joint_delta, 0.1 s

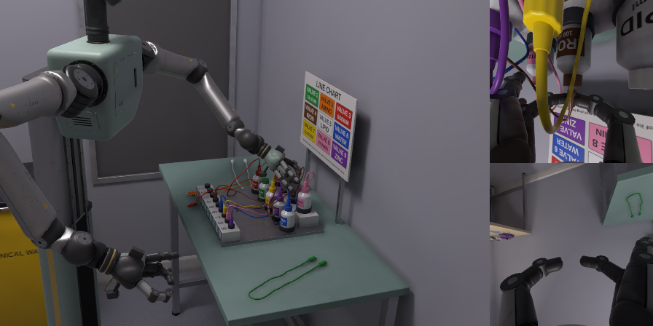R joints 42 103 -108 113 35 5 -16, 423 -505 227, 86 20 -47, -23 97 -1, 24, tips 0 -22 129, 23 99 132, 0 20 131, -23 102 129. L joints 52 65 -96 95 16 -21 -11, 655 357 165, 86 -13 -49, 16 99 2, 6, tips 0 13 130, 23 -77 145, 0 -11 132, -23 -82 144. Torso joints 928. Base. Camera 744 -1524 993, -14 91 -39, 99 17 3

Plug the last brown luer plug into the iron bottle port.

R500501500502501500499499t500500500i500504496m500500500r500499500 L504508499511479493504494t500482487i500499500m500527478r500504502 B500500500
